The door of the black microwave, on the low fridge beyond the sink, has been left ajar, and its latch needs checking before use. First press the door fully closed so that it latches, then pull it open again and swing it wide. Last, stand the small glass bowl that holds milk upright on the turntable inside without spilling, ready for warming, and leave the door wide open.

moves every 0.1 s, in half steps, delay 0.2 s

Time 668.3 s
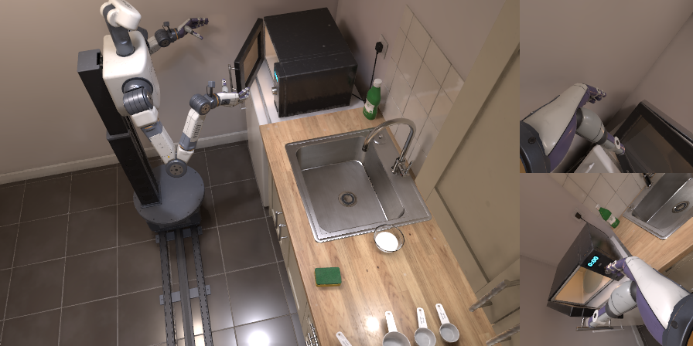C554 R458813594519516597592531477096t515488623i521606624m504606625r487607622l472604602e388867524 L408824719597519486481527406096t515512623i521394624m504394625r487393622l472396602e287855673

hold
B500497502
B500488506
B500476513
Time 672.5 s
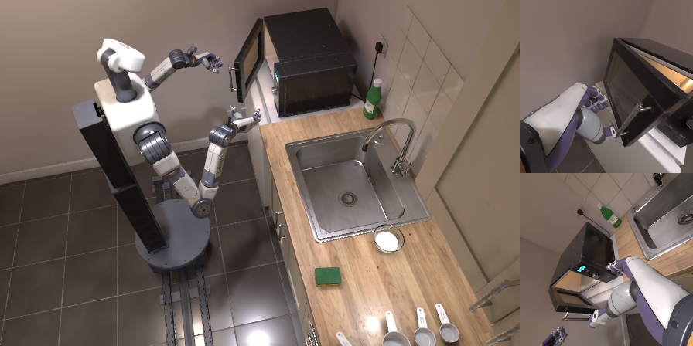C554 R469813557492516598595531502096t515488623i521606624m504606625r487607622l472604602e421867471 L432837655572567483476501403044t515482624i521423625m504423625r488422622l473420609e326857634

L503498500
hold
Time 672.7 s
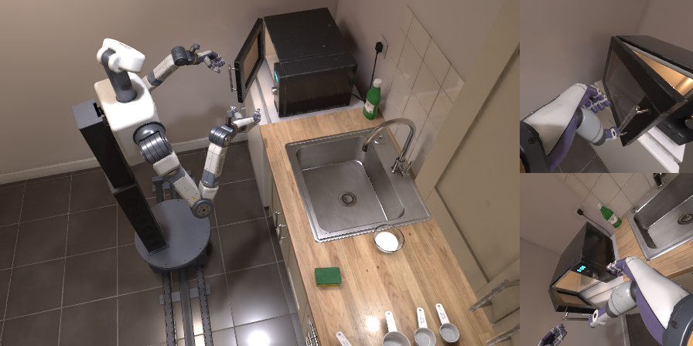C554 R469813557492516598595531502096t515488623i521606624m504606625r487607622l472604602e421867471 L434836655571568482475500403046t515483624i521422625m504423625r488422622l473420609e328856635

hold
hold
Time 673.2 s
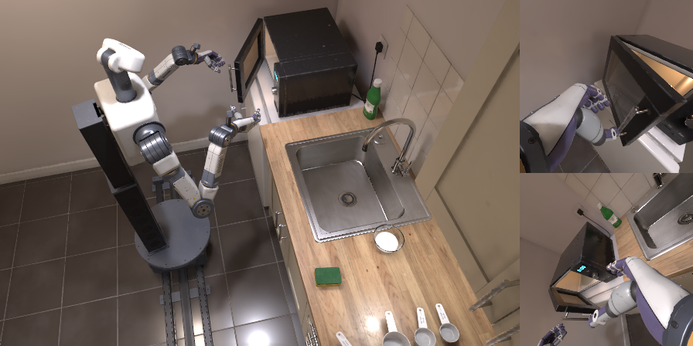C554 R469813557492516598595531502096t515488623i521606624m504606625r487607622l472604602e421867471 L434837655571568482475500403046t515483624i521423625m504423625r488422622l473420609e328857635

L547540487
L557546484
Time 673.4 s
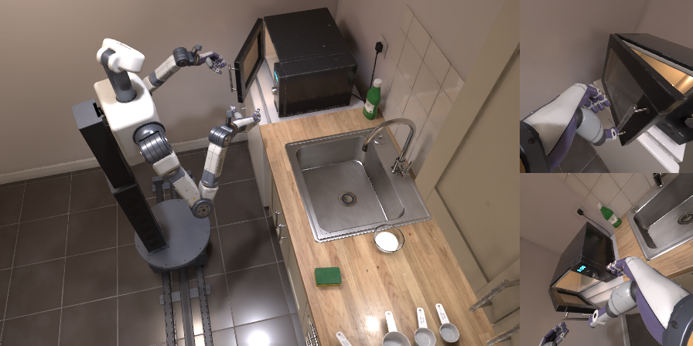C554 R469813557492516598595531502096t515488623i521606624m504606625r487607622l472604602e421867471 L437839654571568482475500403046t515483624i521423625m504423625r488422622l473420609e330858634

L562542480
L564532481500498500500
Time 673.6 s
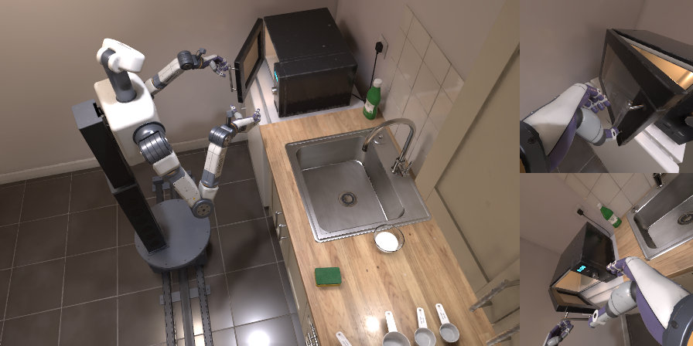C554 R469813557492516598595531502096t515488623i521606624m504606625r487607622l472604602e421867471 L443844652571568481475500403046t515483624i521423625m504423625r488422622l473420609e334860631

L564518481500496500500
L569508480500494500500
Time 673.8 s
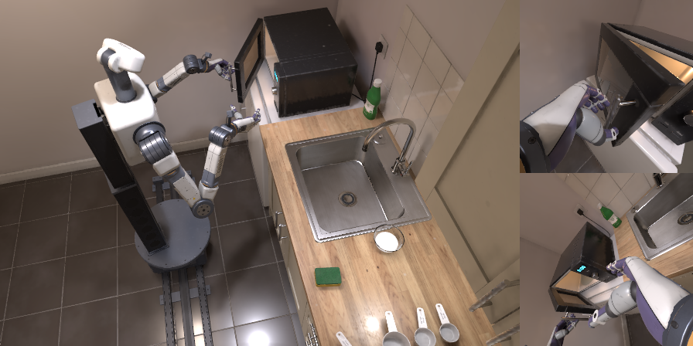C554 R469813557492516598595531502096t515488623i521606624m504606625r487607622l472604602e421867471 L451848650571568482476500403046t515483624i521423625m504423625r488422622l473420609e339861629

L575502477500490500500
L586500479500488500500e587498477
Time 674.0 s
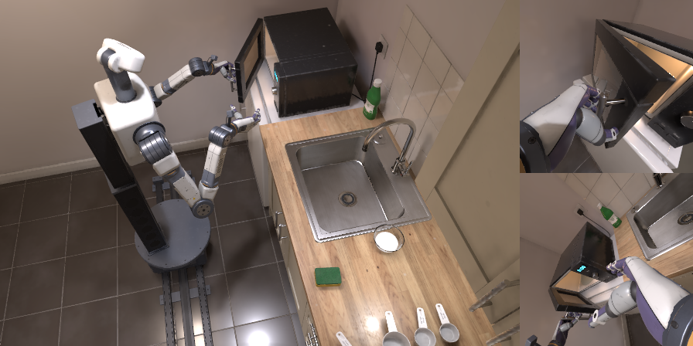C554 R469813557492516598595531502096t515488623i521606624m504606625r487607622l472604602e421867471 L458849648571568484478500402046t515483624i521423625m504423625r488422622l473420609e346862627

L592500479502486499500e592490476
L594500485502486499500
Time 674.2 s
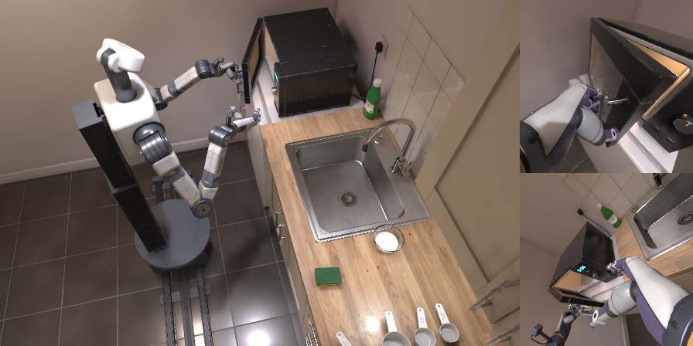C554 R469813557492516598595531502096t515488623i521606624m504606625r487607622l472604602e421867471 L467849645572568487482500402046t515483624i521422625m504423625r488422622l473420609e355862624

L592500489500486500500e588474484
L586498494500486500500e576462510
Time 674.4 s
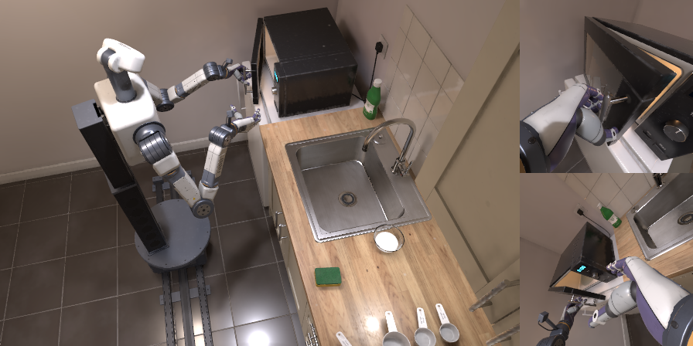C554 R469813557492516598595531502096t515488623i521606624m504606625r487607622l472604602e421867471 L474849644573568490486500401046t515483624i521423625m504423625r488422622l473420609e364861621

L576498497500488500500e562454524
L561500502500490500500e550462516
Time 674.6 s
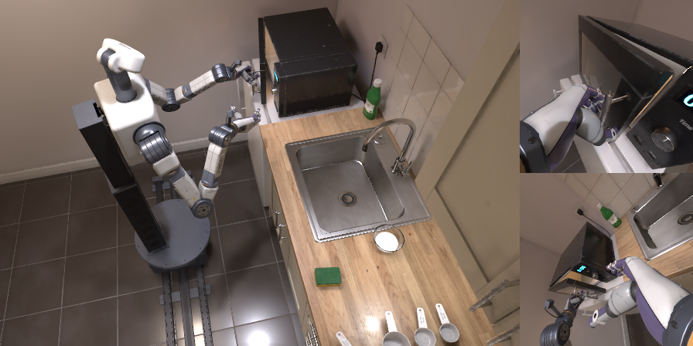C554 R469813557492516598595531502096t515488623i521606624m504606625r487607622l472604602e421867471 L485849643573568494492500400046t515483624i521423625m504423625r488422622l473420609e373857621

L547500503500492500500e539468509
L533500502e526476510
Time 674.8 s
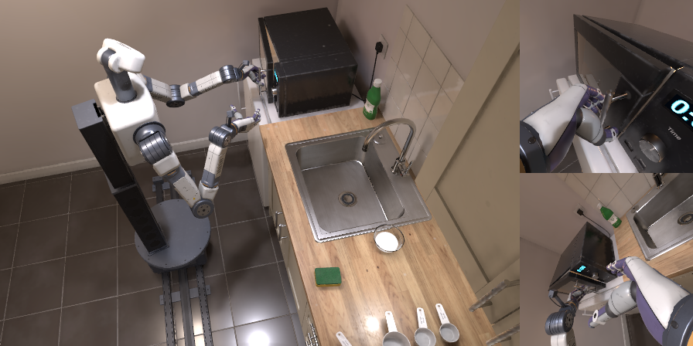C554 R469813557492516598595531502096t515488623i521606624m504606625r487607622l472604602e421867471 L490848643573568496495500400046t515483624i521423625m504423625r488422622l473420609e378853623

L521498501500498500500e517482512
L511500501500498500500e509490508
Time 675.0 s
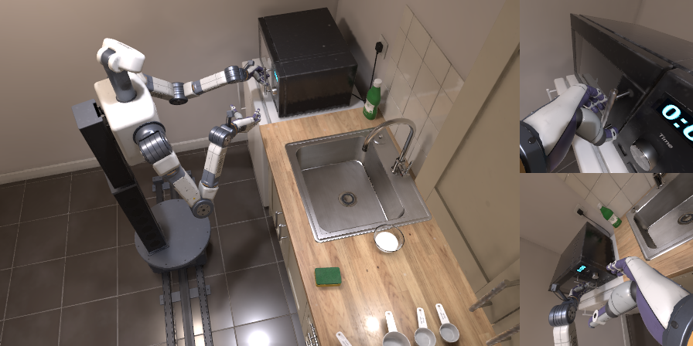C554 R469813557492516598595531502096t515488623i521606624m504606625r487607622l472604602e421867471 L494848643573568498497500400045t515483624i520423625m504423625r488422622l473420609e381850624

L508502501
hold
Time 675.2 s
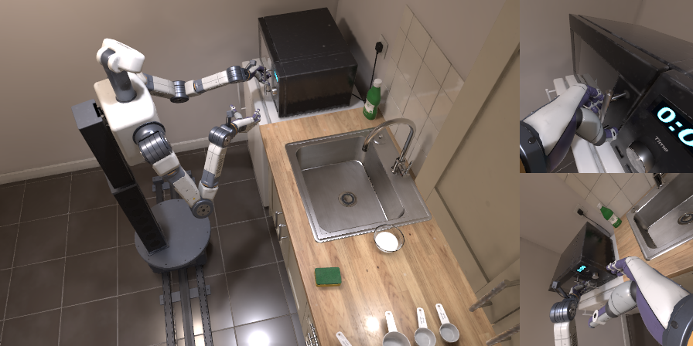C554 R469813557492516598595530502096t515488623i521606624m504606625r487607622l472604602e421867471 L494848644573568499498500400045t515483624i520424625m504423625r488422622l473420609e382849625

L504502499i502498500
L499502498
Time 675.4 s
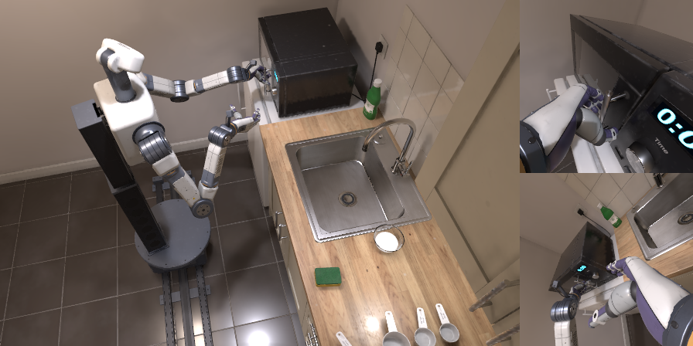C554 R469813557492516598595530502096t515488623i521606624m504606625r487607622l472604602e421867471 L494848644573568499498500400045t515483624i520425625m504423625r488422622l473420609e382849625

L494502499i502497500
L493500501i502498501
L490500500i501498501
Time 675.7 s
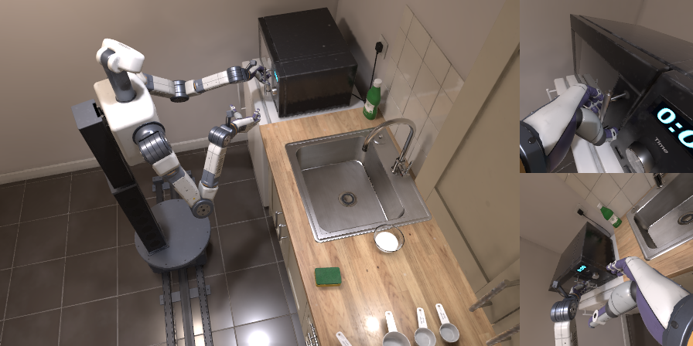C554 R469813557492516598595531502096t515488623i521606624m504606625r487607622l472604602e421867471 L494849643573568499498500400045t515483624i521423625m504423625r488422622l473420609e382849625

Li500501500
Li499501500
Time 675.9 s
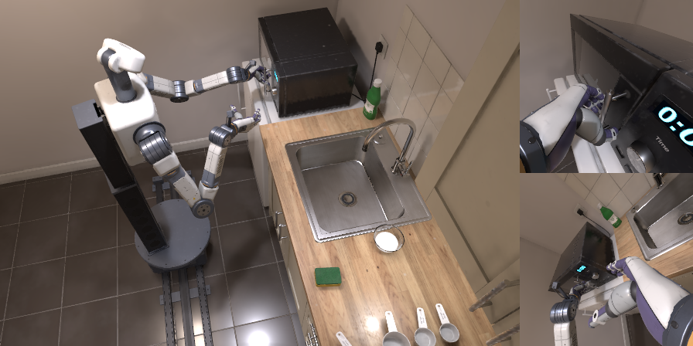C554 R469813557492516598595531502096t515488623i521606624m504606625r487607622l472604602e421867471 L493849643573568498498500400046t515483624i522421625m504423625r488422622l473420609e381850625

hold
hold
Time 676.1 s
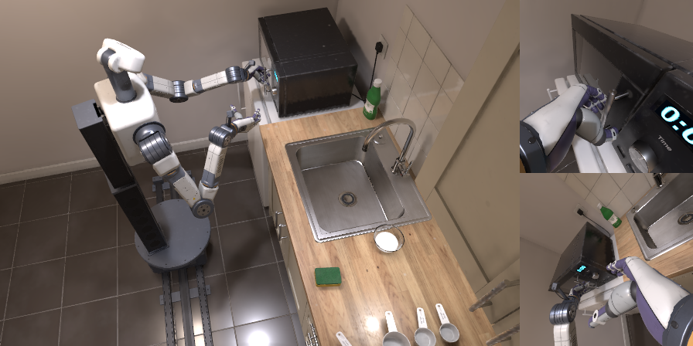C554 R469813557492516598595531502096t515488623i521606624m504606625r487607622l472604602e421867471 L493849643573568498497500400046t515483624i522422625m504423625r488422622l473420609e381850625

Lt500496501i500506500m500505500r500505500l500505500
hold
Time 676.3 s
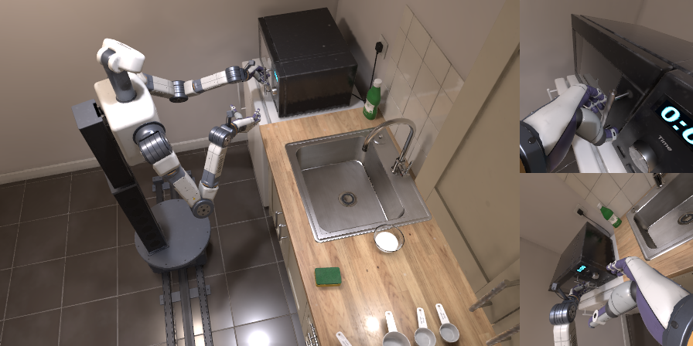C554 R469813557492516598595531502096t515488623i521606624m504606625r487607622l472604602e421867471 L493849643573568498497500400046t515483624i521422626m504423625r488422622l473420609e381850625

Lt500496500i500506500m500505500r500505500l500505500
Lt500495500i500506500m500505500r500505500l500505500
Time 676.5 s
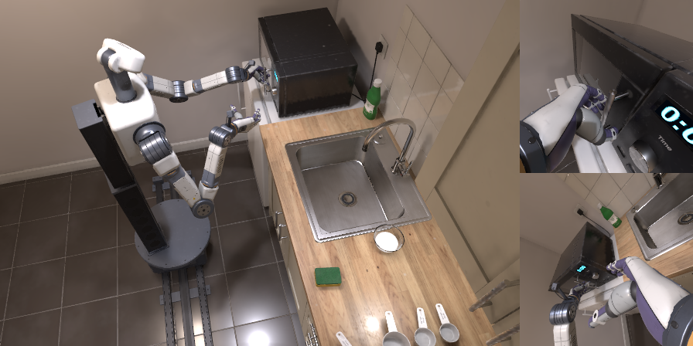C554 R469813557492516598595531502096t515488623i521606624m504606625r487607622l472604602e421867471 L493849643573568498497500400040t515481625i521427626m504426625r488426622l473424609e381850625

Lt500495500i500506500m500505500r500505500l500505500
Li500506500m500505500r500505500l500505500
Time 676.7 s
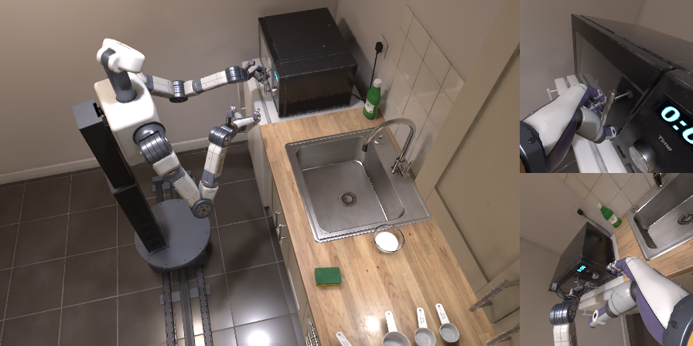C554 R469813557492516598595531502096t515488623i521606624m504606625r487607622l472604602e421867471 L493849643573568498497500400035t515479624i521429626m504428625r488428622l473426609e381850625

Lt500495500i500506500m500505500r500505500l500505500
Lt500495500i500506500m500505500r500505500l500505500
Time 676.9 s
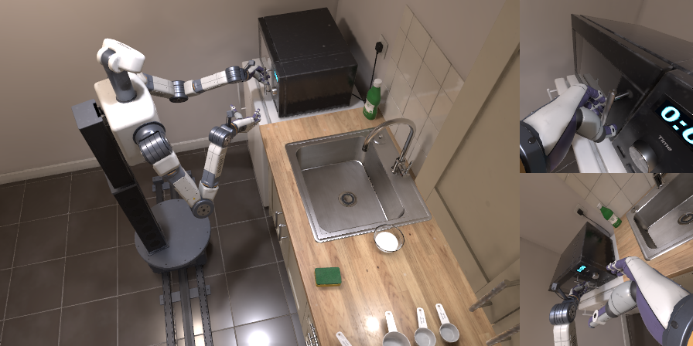C554 R469813557492516598595531502096t515488623i521606624m504606625r487607622l472604602e421867471 L493849643573568498497500400028t515476625i521433626m504432625r488432622l473430609e381850625

Lt500495500i500506500m500505500r500505500l500505500
Lt500495500i500506500m500505500r500505500l500505500
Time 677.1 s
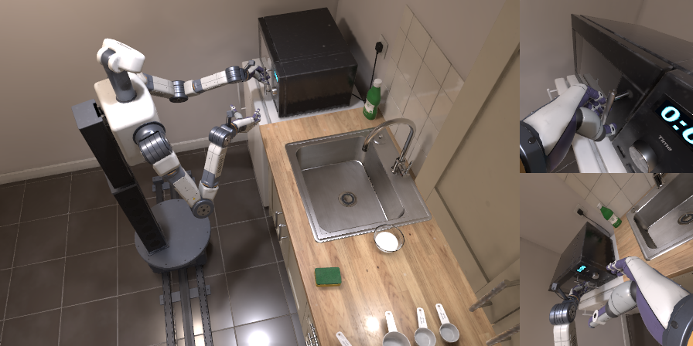C554 R469813557492516598595531502096t515488623i521606624m504606625r487607622l472604602e421867471 L493849643573568498497500400022t515473625i521437626m504435625r488435622l473433609e381850625

Lt500495500i500506500m500505500r500505500l500505500
Lt499495500i500507500m500505500r500505500l500505500
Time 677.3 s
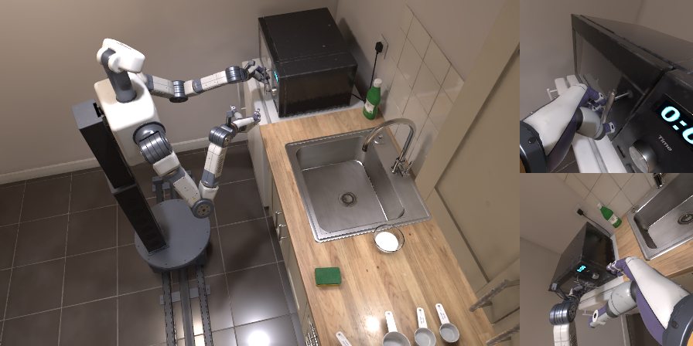C554 R469813557492516598595531502096t515488623i521606624m504606625r487607622l472604602e421867471 L493849643573568498497500400014t516469625i521441626m504439625r488439622l473437609e381850625

Lt499495500i500507500m500505500r500506500l500505500
Lt500494500m500505500r500506500l500505500
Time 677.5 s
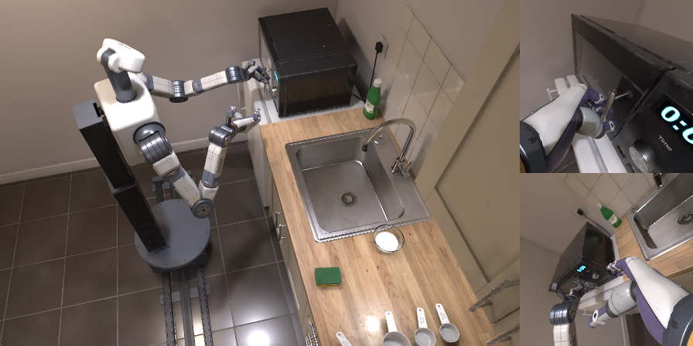C554 R469813557492516598595531502096t515488623i521606624m504606625r487607622l472604602e421867471 L493849643573568498497500400008t515466625i521445626m504442625r488442622l472440609e381850625

Lt500494500m500505500r500506500l500505500
Lt500494500m500505500l500505500
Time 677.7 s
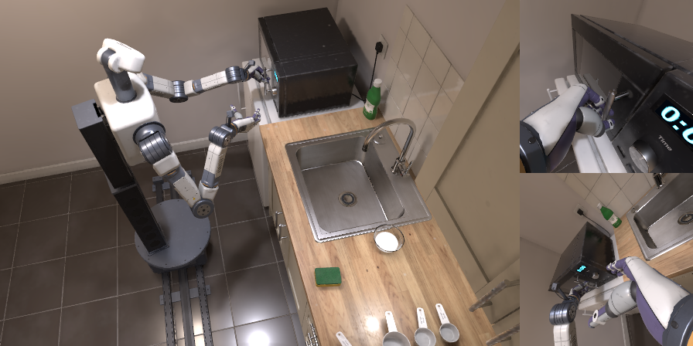C554 R469813557492516598595531502096t515488623i521606624m504606625r487607622l472604602e421867471 L493849643573568498497500400003t515464625i521448626m504444625r488445622l472442609e381850625

Lt500494498i499505498m500501499r500507500l500508500
L497500500t502484493i499511496m500504497r500503499
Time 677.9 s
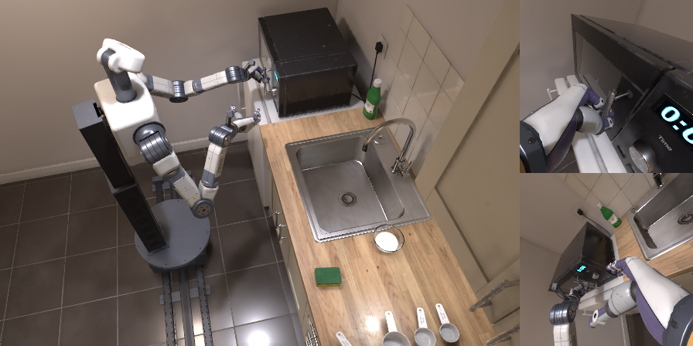C554 R469813557492516598595531502096t515488623i521606624m504606625r487607622l472604602e421867471 L493849643573568498497500400000t515463625i521449626m504446626r487447622l472445609e381850625

L489500499t503474487i498515493m500506495r501505498
L479500499499502498500t504472487i498514494m500508496r501507497
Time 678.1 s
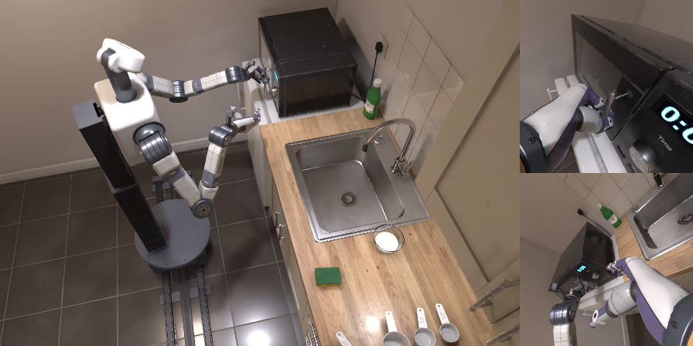C554 R469813557492516598595531502096t515488623i521606624m504606625r487607622l472604602e421867471 L493849644573568498497500400000t515462625i521451625m504446625r487448623l472450609e380850625

L460500499499504498500t503473487i497514493r501506497
L439498501499504498500i495512495
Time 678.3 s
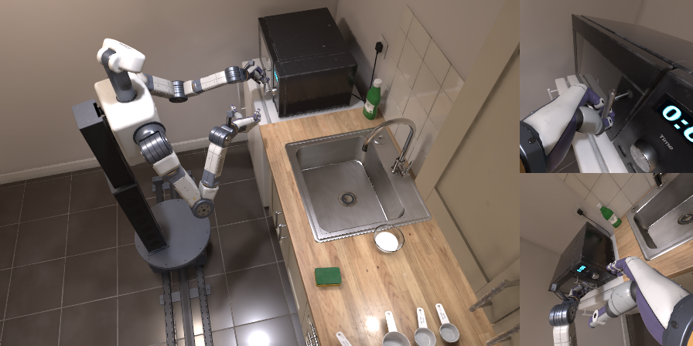C554 R470813557492516598595531502096t515488623i521606624m504606625r487607622l472604602e421867471 L491849643573568498497500400000t516460624i525454624m504446625r487448622l472451609e379851626

L417498503500506500500m501507497r502506497
L404500509498508501500i499513494e410518532
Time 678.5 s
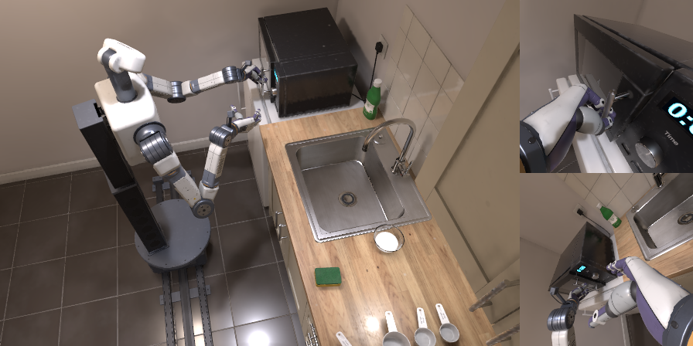C554 R469813557492516598595531502096t515488623i521606624m504606625r487607622l472604602e421867471 L486849643573568497495500400000t514460624i520453625m503447625r487448622l472452609e374853627

L395502517497510500500i502514494m501506497r502506497e394512538
L390502523499510498500e384506538
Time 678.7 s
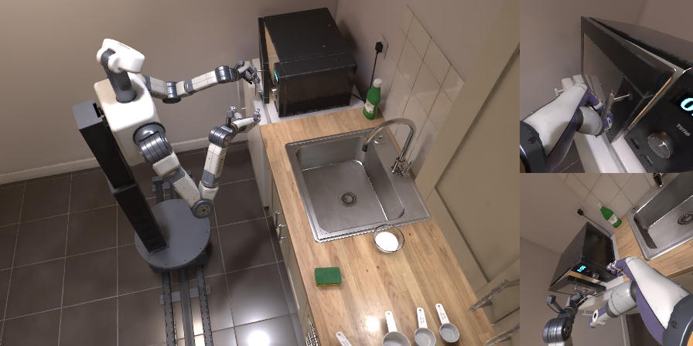C554 R469813556492516598595531503096t515488623i521606624m504606625r487607622l472604602e421867471 L476849643573568495492501400000t513461624i518452625m504448625r487448622l472452609e366855630

L389500532499508498500e380496537
L392500539499508498500t505473488r501506497
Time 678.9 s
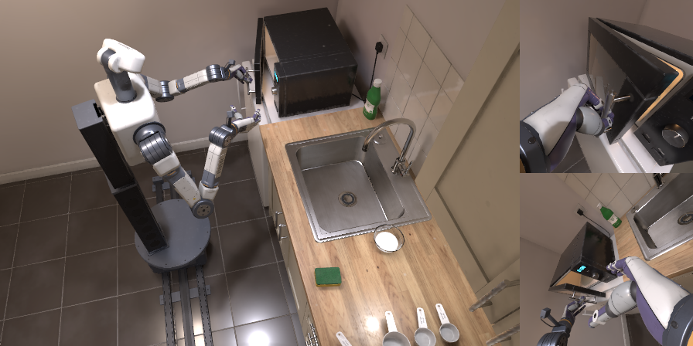C554 R469813556492516598595531503096t515488623i521606624m504606625r487607622l472604602e421867471 L465849645573568492489500401000t514461624i521453624m504448624r487448622l472452609e354856634

L395500545500510500500i498512495
L398502553500510500500m501504498r501506497
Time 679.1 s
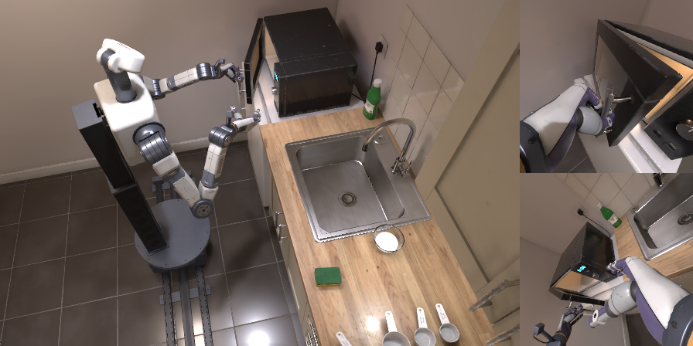C554 R469813556492516598595531503096t515488623i521606624m504606625r487607622l472604602e421867471 L452849649573568489485500401000t513460624i522454624m504449624r487447622l472452609e342855638

L401502559497510500500t506473488
L403502564497510500500i501513494m500502499e369430527
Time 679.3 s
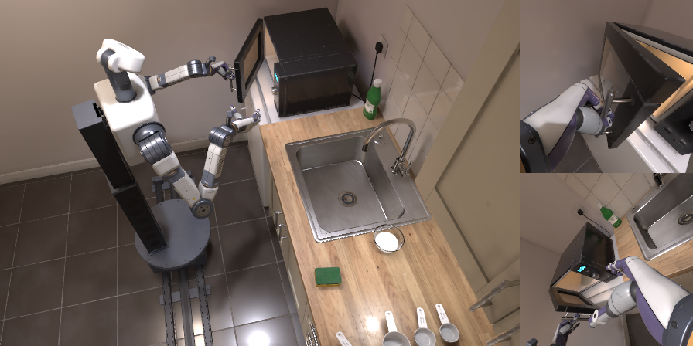C554 R469813556492516598595531503096t515488623i521606624m504606625r487607622l472604602e421867471 L444849653572568487482501402000t513461624i518453624m504449624r487448622l472452609e329851641

L408502571498510501500e374418523
L415502576500510500500t508473488m500504498r501506497e388416515
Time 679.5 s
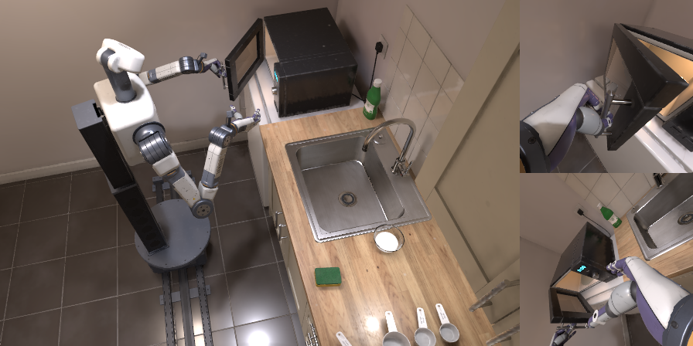C554 R469813556492516598595531503096t515488623i521606624m504606625r487607622l472604602e421867471 L434849659572568484479500402000t512460623i518453624m505450624r487447622l472452609e316845644

L420502579500510500500i499511495e401418506
L424502584500510500500
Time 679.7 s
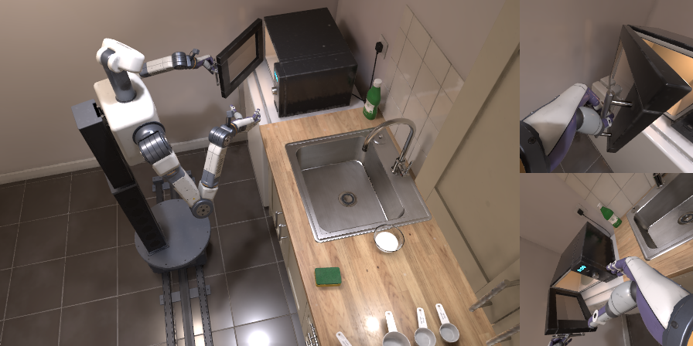C554 R469813557492516598595530503096t515488623i521606624m504606625r487607622l472604602e421867471 L425849666571568482475500403000t513460623i521454624m504450623r487447622l472452609e304836646

L430502588499510498500
L435502595499508498500
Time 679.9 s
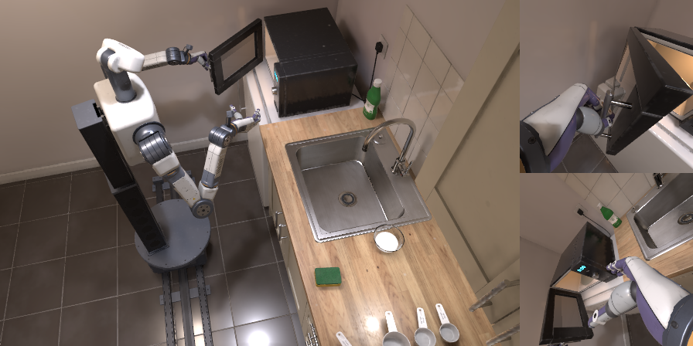C554 R469813557492516598595531503096t515488623i521606624m504606625r487607622l472604602e421867471 L418849674570568479471500404000t513460623i522454624m504451623r487447621l472452609e295828647

L441502598498508501500
L446502601498508501500
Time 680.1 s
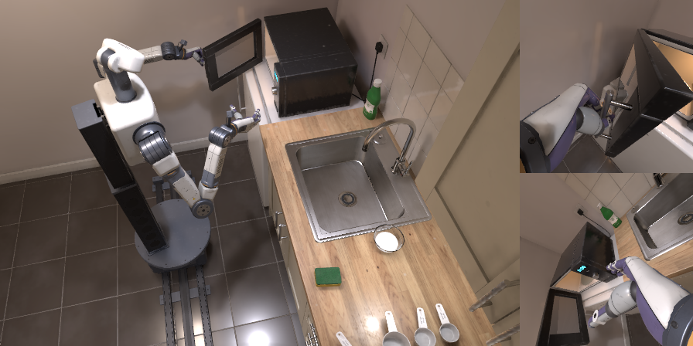C554 R469813556492516598595530503096t515488623i521606624m504606625r487607622l472604602e421867471 L411849683570568477468500405000t513460623i523454624m504451623r487447622l472452609e290822647

L454502605500510500500t508474488
L461502607499510498500
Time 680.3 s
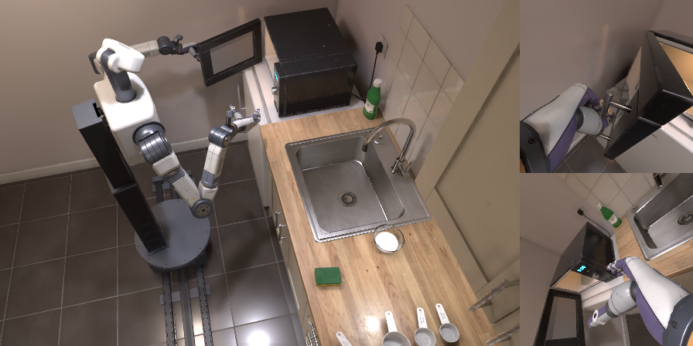C554 R469813557492516598595531502096t515488623i521606624m504606625r487607622l472604602e421867471 L404849696568568474464500407000t513459623i523454624m504451623r487446622l472452609e288816648

L467502605499508498500
L475502598500508500500
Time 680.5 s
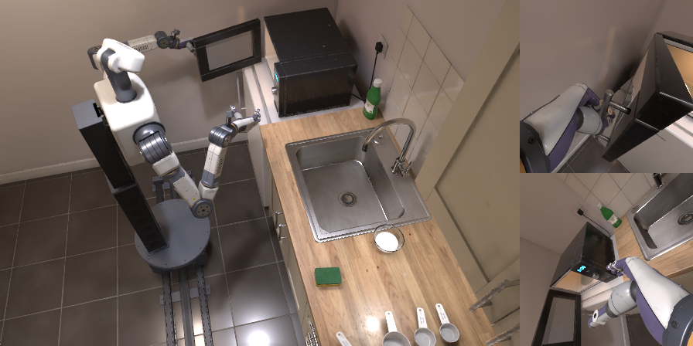C554 R469813556492516598595531502096t515488623i521606624m504606625r487607622l472604602e421867471 L402849704567568472461500408000t513459623i523454624m504451623r487446622l472452609e290812651

L482502585500506500500
L486502568498506501500t508475489r501507496
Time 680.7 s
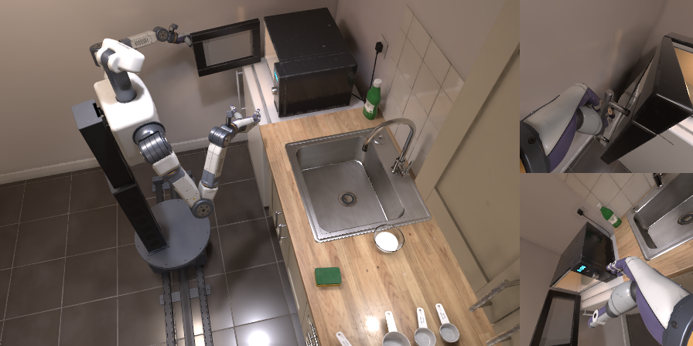C554 R469813557492516598595531502096t515488623i521606624m504606625r487607622l472604602e421867471 L399849714567568470459500409000t514459623i523454624m504451623r487446622l472452609e294811653

L490502547r501508496
L494502528500502500500
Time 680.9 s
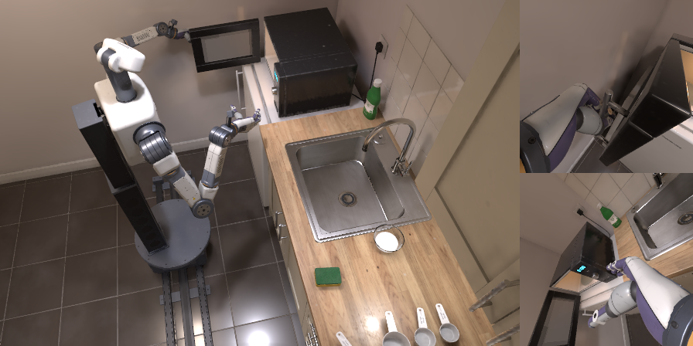C554 R469813557492516598595531502096t515488623i521606624m504606625r487607622l472604602e421867471 L398849722566568468456500410000t514458623i523454624m504451623r487446622l472452609e298812656

L496502514i497511495r501508496
Lt509475489
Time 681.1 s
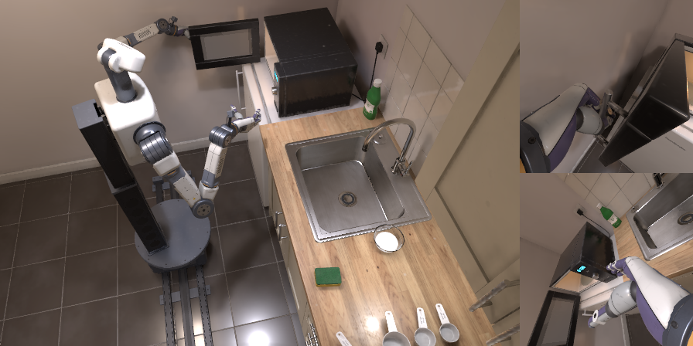C554 R470813557492516598595531502096t515488623i521606624m504606625r487607622l472604602e421867471 L398849725566568468455500410000t514458623i523454624m504451623r487446622l472452609e301812657

Lr502508496
Lt511474488
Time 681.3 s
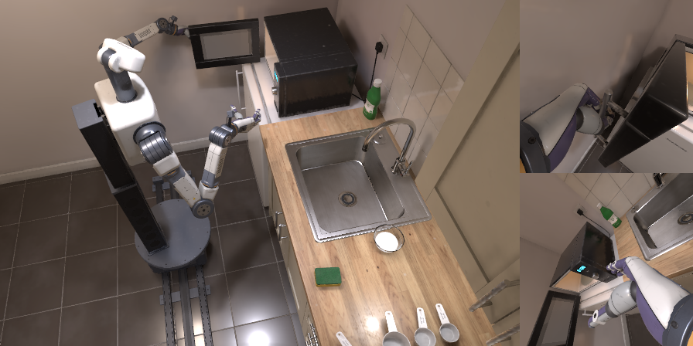C554 R469813557492516598595531502096t515488623i521606624m504606625r487607622l472604602e421867471 L398849726566568468455501411000t512459623i518452624m504451623r487446621l472452609e301813657

Lr502507497
Lt509480492i502510496m500502499r501505497
L494502499t503493498i501503499m500501500r500502499
Lt500501500i499499500m500499500r499499500l500499500
L493502501t500503500i499497501m500497500r499497500l500496500
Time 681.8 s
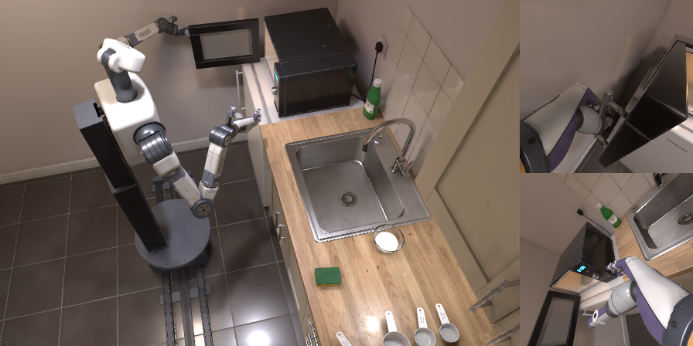C554 R469813557492516598595531502096t515488623i521606624m504606625r487607622l472604602e421867471 L398849726566568468456501410000t512460624i518452625m504450624r488445621l472452609e301813657

L492502499t500505500i499495501m500495500r500496500l500495500
L487502500t503517500i498477500m500482501r501490499l499480501
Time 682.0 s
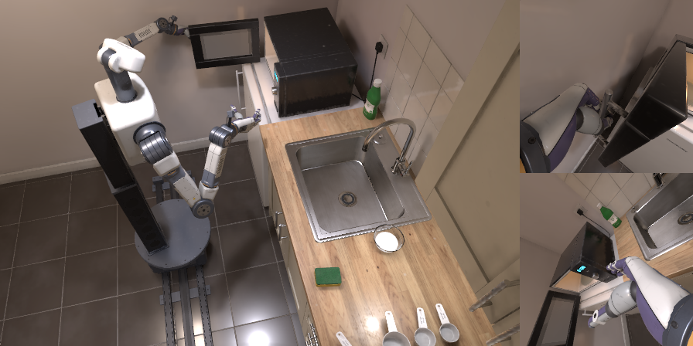C554 R470813557492516598595531502096t515488623i521606624m504606625r487607622l472604602e421867471 L398849726566568468456500410000t511462624i517451625m504449624r487444622l472450609e301813657

L484500503498498501500i501473498m500481501r500485500l500479500
L474494503498494501500i502482497m500486500
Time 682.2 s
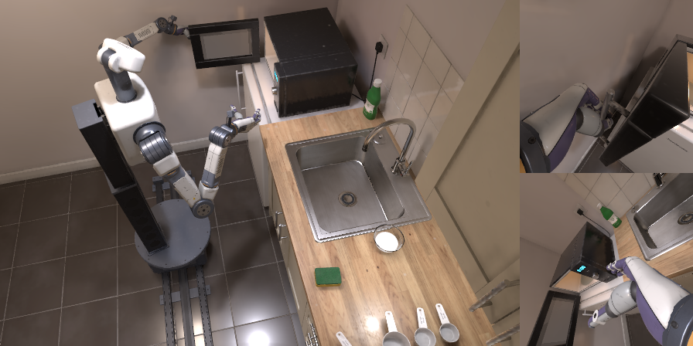C554 R469813557492516598595531502096t515488623i521606624m504606625r487607622l472604602e421867471 L396849726566568468456500410007t512466624i517445626m504443624r487440621l472444610e301813657

L461488503498492501500t501505500i502491499m500493500l501491499
L443478500500490500500i503500501l500493499
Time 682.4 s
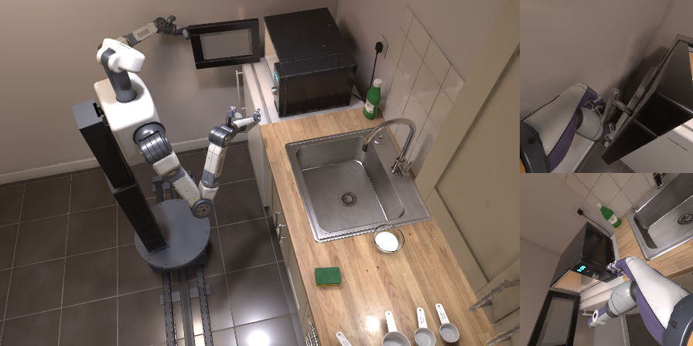C554 R469813556492516598595531502096t515488623i521606624m504606625r487607622l472604602e421867471 L395848726566568468457499410033t514477624i518428624m504430625r487430621l472430609e299812657

L431468492501488502500m500499501l500494499
L427462474507488502500i502501501r501499500
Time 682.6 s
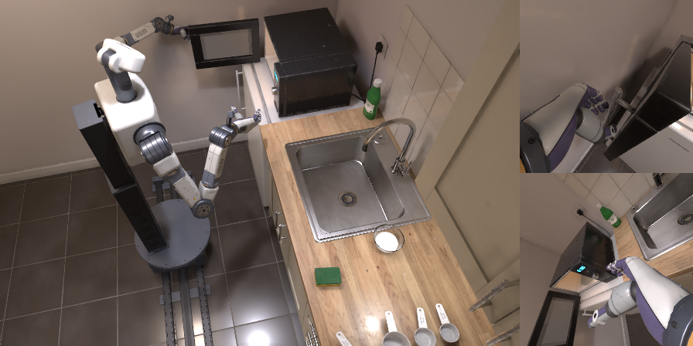C554 R470813556492516598595531502096t515488623i521606624m504606625r487607622l472604602e421867471 L390846726567568471460499408036t514479624i519427624m504428625r487428622l473426609e295812654

L435464452511492504500l500500501
L454478429518500506500l500502501e438530431
